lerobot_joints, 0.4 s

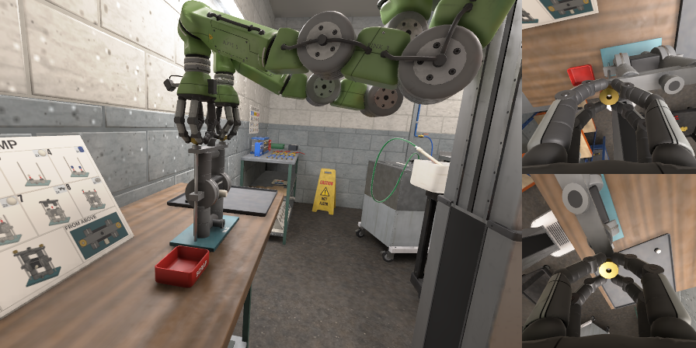R joints -5 11 74 30 114 155 143, 575 -151 280, 0 0 -100, 92 -39 0, 6, tips 18 -11 145, 18 11 146, -18 10 146, -18 -11 146. L joints -18 20 72 18 125 142 -141, 582 39 279, 0 -1 -100, -23 -97 1, 3, tips 19 10 146, 18 -9 146, -18 -10 146, -18 11 146. Torso joints 843. Base. Camera 334 649 318, 14 -97 -18, -99 -15 6
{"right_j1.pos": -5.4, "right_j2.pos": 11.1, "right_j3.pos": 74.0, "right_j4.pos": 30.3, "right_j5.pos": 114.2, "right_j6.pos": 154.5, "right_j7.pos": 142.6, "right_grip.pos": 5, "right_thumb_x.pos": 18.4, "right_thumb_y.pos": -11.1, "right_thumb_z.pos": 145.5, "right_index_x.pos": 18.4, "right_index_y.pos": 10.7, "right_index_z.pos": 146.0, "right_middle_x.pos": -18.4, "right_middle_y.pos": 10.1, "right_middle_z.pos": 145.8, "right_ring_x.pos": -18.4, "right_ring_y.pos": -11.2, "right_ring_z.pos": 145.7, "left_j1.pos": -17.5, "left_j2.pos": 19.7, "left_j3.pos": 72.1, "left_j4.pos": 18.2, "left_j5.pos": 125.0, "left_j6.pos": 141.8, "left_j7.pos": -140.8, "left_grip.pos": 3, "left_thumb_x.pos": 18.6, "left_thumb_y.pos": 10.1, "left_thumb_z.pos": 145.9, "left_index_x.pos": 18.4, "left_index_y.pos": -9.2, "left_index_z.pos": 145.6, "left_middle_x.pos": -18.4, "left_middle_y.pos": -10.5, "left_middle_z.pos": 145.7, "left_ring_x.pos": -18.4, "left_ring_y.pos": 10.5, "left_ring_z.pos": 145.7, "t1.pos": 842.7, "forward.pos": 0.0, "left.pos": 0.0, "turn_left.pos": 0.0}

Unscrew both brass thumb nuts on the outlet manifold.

{"right_j1.pos": -5.4, "right_j2.pos": 10.1, "right_j3.pos": 81.0, "right_j4.pos": 20.3, "right_j5.pos": 122.0, "right_j6.pos": 145.1, "right_j7.pos": 98.0, "right_grip.pos": 0, "right_thumb_x.pos": 18.4, "right_thumb_y.pos": -4.1, "right_thumb_z.pos": 142.5, "right_index_x.pos": 18.4, "right_index_y.pos": -1.3, "right_index_z.pos": 141.0, "right_middle_x.pos": -18.4, "right_middle_y.pos": -0.2, "right_middle_z.pos": 141.4, "right_ring_x.pos": -18.4, "right_ring_y.pos": 0.8, "right_ring_z.pos": 140.7, "left_j1.pos": -17.6, "left_j2.pos": 20.0, "left_j3.pos": 64.2, "left_j4.pos": 29.7, "left_j5.pos": 118.0, "left_j6.pos": 150.4, "left_j7.pos": -95.2, "left_grip.pos": 0, "left_thumb_x.pos": 18.7, "left_thumb_y.pos": 1.9, "left_thumb_z.pos": 142.4, "left_index_x.pos": 18.4, "left_index_y.pos": 0.3, "left_index_z.pos": 141.2, "left_middle_x.pos": -18.4, "left_middle_y.pos": 1.2, "left_middle_z.pos": 140.6, "left_ring_x.pos": -18.4, "left_ring_y.pos": -1.2, "left_ring_z.pos": 140.5, "t1.pos": 844.8, "forward.pos": 0.2, "left.pos": -0.1, "turn_left.pos": 0.0}
